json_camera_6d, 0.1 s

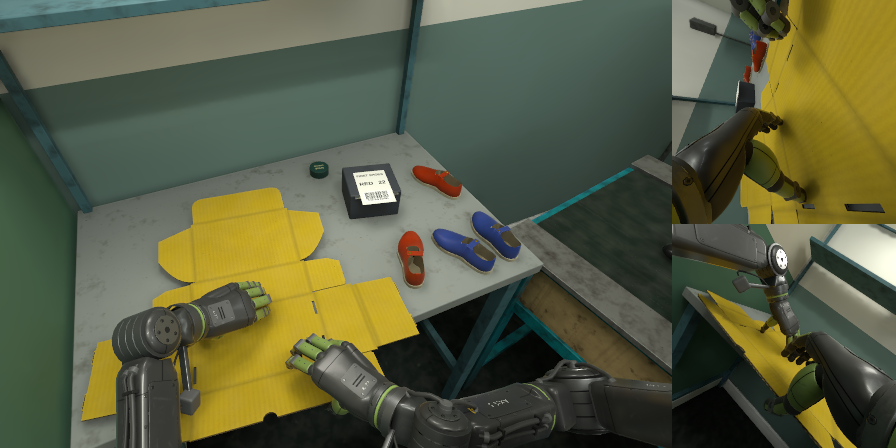R -39 247 618, -44 35 83, -63 -78 -1, 70, tips 16 2 124, 21 87 125, 4 87 125, -12 88 122, -27 88 110. L -186 176 727, -21 25 95, -91 32 -28, 96, tips 13 14 122, 21 -106 124, 4 -106 125, -13 -107 122, -28 -104 102. Base. Camera 657, 1 -71 -71
{"right": {"position": [-0.039, 0.247, 0.618], "rotation": [-0.640, 0.527, -0.560, -0.630, -0.777, -0.011], "gripper": 0.070, "thumb": [0.016, 0.002, 0.124], "index": [0.021, 0.087, 0.125], "middle": [0.004, 0.087, 0.125], "ring": [-0.012, 0.088, 0.122], "little": [-0.027, 0.088, 0.110]}, "left": {"position": [-0.186, 0.176, 0.727], "rotation": [0.371, 0.914, -0.161, -0.905, 0.318, -0.282], "gripper": 0.096, "thumb": [0.013, 0.014, 0.122], "index": [0.021, -0.106, 0.124], "middle": [0.004, -0.106, 0.125], "ring": [-0.013, -0.107, 0.122], "little": [-0.028, -0.104, 0.102]}, "base": [0.000, 0.000, 0.000]}

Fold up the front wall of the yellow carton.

{"right": {"position": [-0.046, 0.216, 0.613], "rotation": [-0.641, 0.532, -0.554, -0.669, -0.740, 0.064], "gripper": 0.056, "thumb": [0.015, 0.008, 0.124], "index": [0.021, 0.087, 0.125], "middle": [0.004, 0.086, 0.125], "ring": [-0.012, 0.088, 0.122], "little": [-0.027, 0.089, 0.109]}, "left": {"position": [-0.186, 0.187, 0.735], "rotation": [0.373, 0.910, -0.183, -0.906, 0.315, -0.282], "gripper": 0.090, "thumb": [0.024, 0.005, 0.124], "index": [0.025, -0.093, 0.127], "middle": [0.004, -0.107, 0.125], "ring": [-0.013, -0.107, 0.122], "little": [-0.028, -0.104, 0.102]}, "base": [0.000, 0.000, 0.000]}
